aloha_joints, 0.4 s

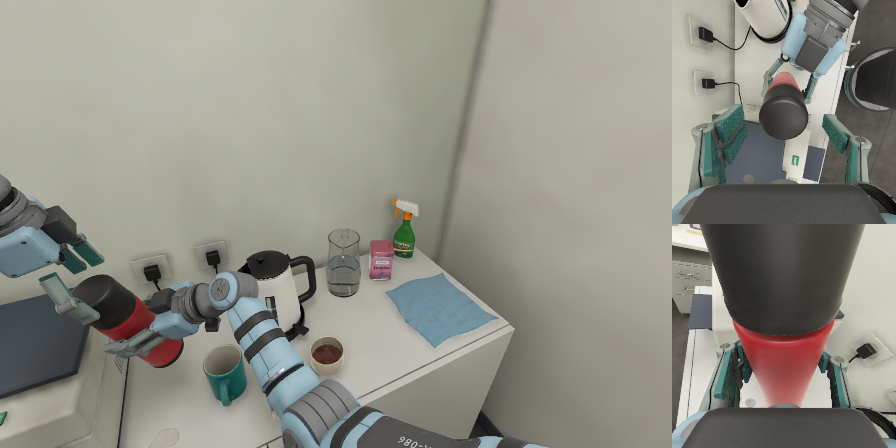R joints 48 -13 62 38 -65 -68, 626 54 262, 53 73 -42, 85 -45 28, 68. L joints 91 -10 33 10 -109 -77, 590 73 394, 22 -20 -95, -97 1 -23, 96. Torso joints 401. Camera 97 -49 706, 72 -47 -50, -54 -84 0
[1.593, -0.182, 0.572, 0.174, -1.898, -1.344, 0.80, 0.844, -0.229, 1.086, 0.666, -1.141, -1.182, 0.56, 0.401]

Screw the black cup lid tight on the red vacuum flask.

[1.627, -0.176, 0.570, 0.183, -1.932, -1.340, 0.80, 0.725, -0.196, 1.328, 0.634, -1.202, -1.075, 0.48, 0.401]
